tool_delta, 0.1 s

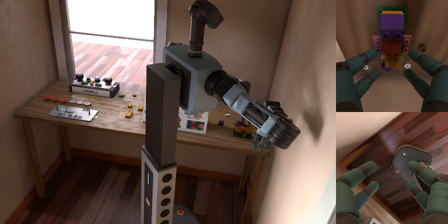R 507 903 1240, 0 100 0, -70 0 -71, 46, tips 19 -31 131, 19 31 131, -19 31 131, -19 -30 131. L 533 994 1637, 21 98 -5, 19 1 98, 47, tips 19 32 131, 19 -30 131, -19 -28 131, -19 28 131. Base. Camera 1904, 2 50 86, 100 -5 0

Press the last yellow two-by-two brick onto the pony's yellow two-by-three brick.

R500501500500500500499t500500500i500500500m500500500r500500500 L496491462498500491501t500500501i500498500m500498500r500503500 B500500500
